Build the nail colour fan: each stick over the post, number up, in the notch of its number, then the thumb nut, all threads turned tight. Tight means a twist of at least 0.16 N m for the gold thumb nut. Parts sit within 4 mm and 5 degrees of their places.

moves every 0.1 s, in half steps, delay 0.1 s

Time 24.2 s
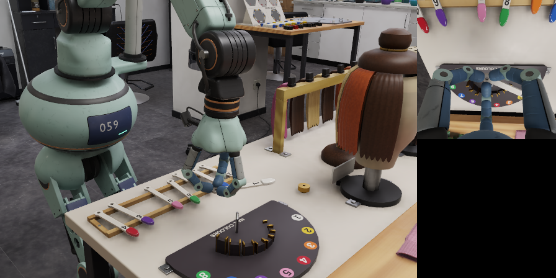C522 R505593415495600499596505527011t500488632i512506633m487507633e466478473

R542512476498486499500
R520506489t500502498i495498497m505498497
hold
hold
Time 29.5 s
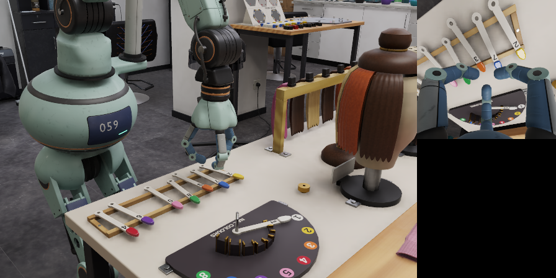C522 R501598457498600499597502476028t500478632i519511633m481511632e468463490

R477524595502534497500
R481524577501526498500
R486524556501516498500
R492516530
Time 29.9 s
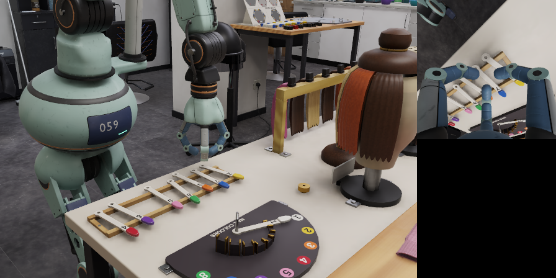C522 R496602476500600500588500453028t500478632i519511633m481511632e469460496

hold
hold
hold
R503514499
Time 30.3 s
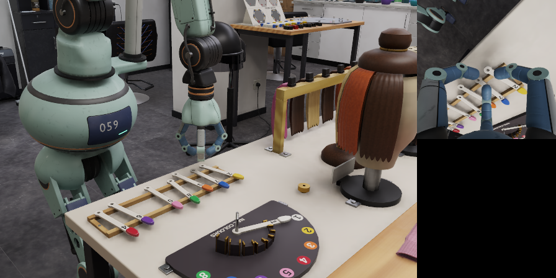C522 R495604480501600500587500451028t500478632i519511633m481511632e470460496

R503526499
R503530499
R501526498
R500522500
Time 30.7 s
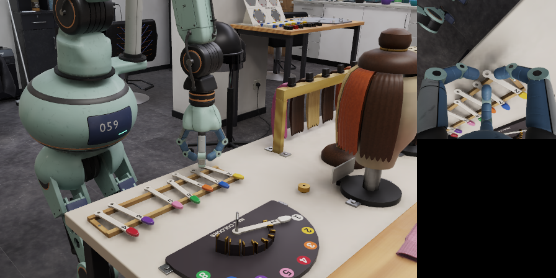C522 R496609480500600500587500451028t500478632i519511633m481511632e473464495

R500516500
hold
hold
Rm499501502
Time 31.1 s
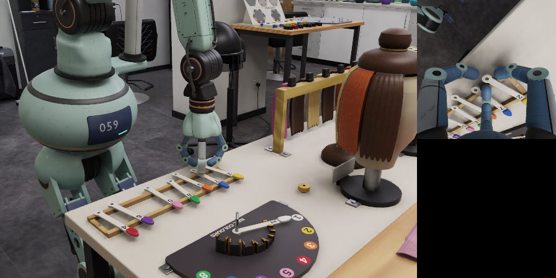C522 R496612479501600500587500451027t500478632i519511633m482510631e475466493

Rt500504500i496498500m502499502
hold
Rt500504500i496498500m503499501
Rt500504500i496497500m503498501
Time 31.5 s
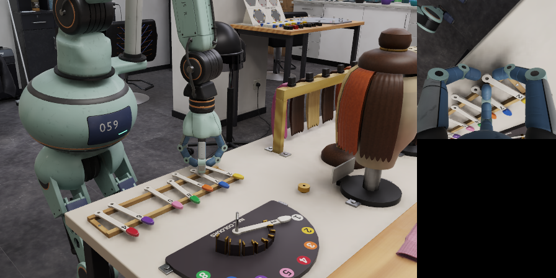C522 R496612479501600500587499451022t500482632i516509633m483510631e475466493

Ri496497500m503498501
Rt500503501i496497500m503499502
Rt500504501i495498500m503499502
Rt500504500i499500500m499501501
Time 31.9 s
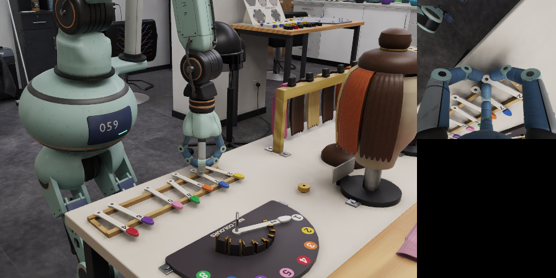C522 R496612479501600500587499451014t500485633i512507633m486508632e475466493

Rt500501498i497499497m501500499
Rt500501497i495497496m503498498
Ri495497496
R500496500t500502499i495498498m504498499
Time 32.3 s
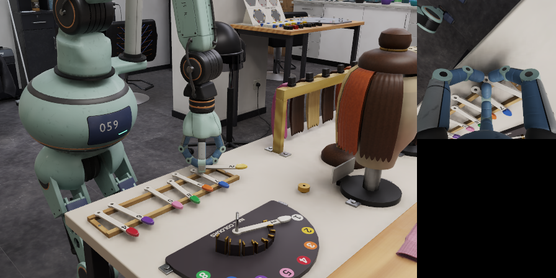C522 R496612480501600500587499451011t500487631i510505631m486508631e475466493

R499488502i496499499
R500482500
R500478500i497499499m505497497
R500476500
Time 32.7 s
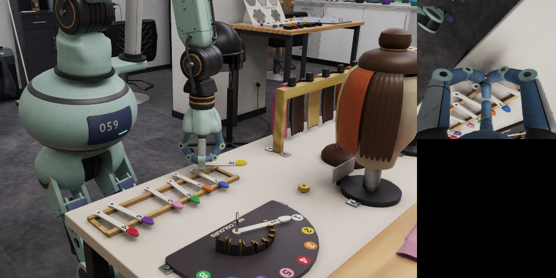C522 R496610480501600500587500451010t500487632i509505631m486508632e473465494

R502478501
R499486502
R500496500
Ri498499499m505497496
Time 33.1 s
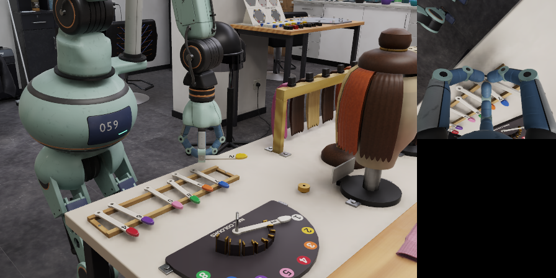C522 R495605480500600500587500451010t500487632i509505631m486507633e471461496

hold
R500500500501502503500
R502504501503512506500
R506510501506522510500
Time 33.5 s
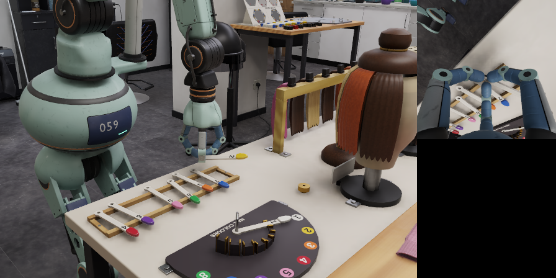C522 R496605480500600500587500451010t500487632i509504631m486507632e471461496

R506512501508526514500
R506514501508526514500
R506514501506522510500
R503516502505516507500
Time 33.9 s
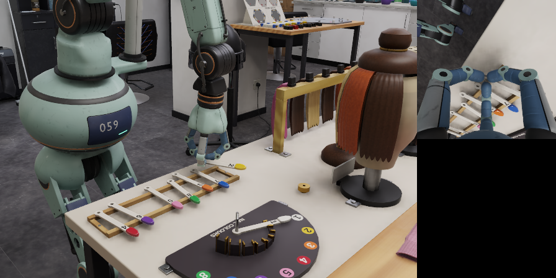C522 R497608480490599507575512435010t500487632i510504631m486507632e475465494

R502514501
R500514500502502501500i498500500m504497497
Rt500501500i499500500m501499499
Rt500499500i501500500m499501500
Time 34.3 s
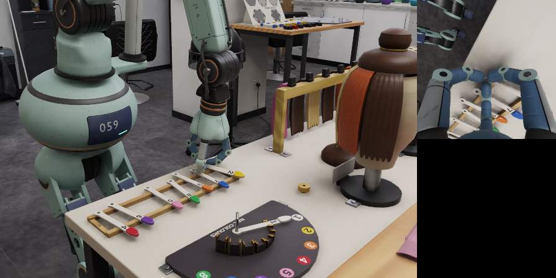C522 R497611480488599510571515431010t500487632i510504632m486507632e477469493

Rt500497500i503502500m497502500
Rt500494500i505503500m495503500
Rt500492500i509506500m492505500
hold
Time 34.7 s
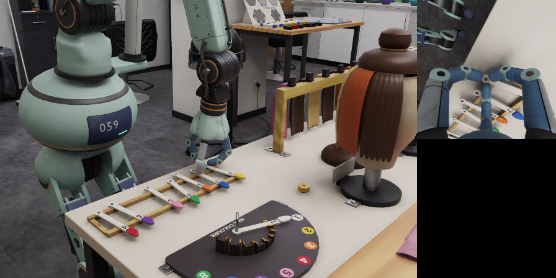C522 R497611480488599510571515431018t500483632i513506632m483509632e477469493

Ri505504501m494504501
R500500500498500499500m496503501
R498500499493494492500
R497500498490488485500t500500501m498502501
